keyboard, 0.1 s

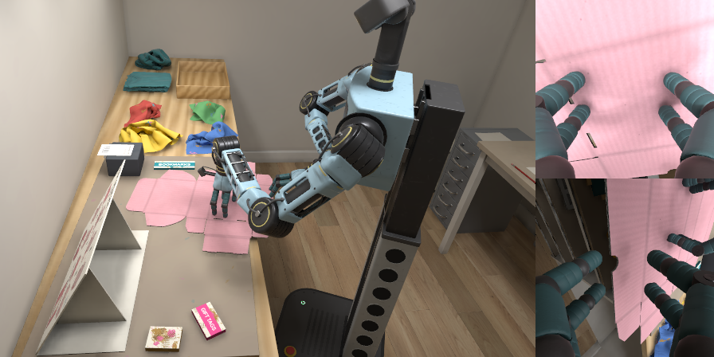R 102 821 1092, -72 69 0, -69 -72 1, 40, tips 19 -28 131, 19 28 131, -19 28 131, -19 -28 131. L -75 841 1054, -1 100 0, 25 0 97, 71, tips 19 43 131, 19 -44 131, -19 -44 131, -19 44 131. Base. Camera 1669, 5 57 82, 100 -8 0

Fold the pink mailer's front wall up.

R> a5 f11 L> z2
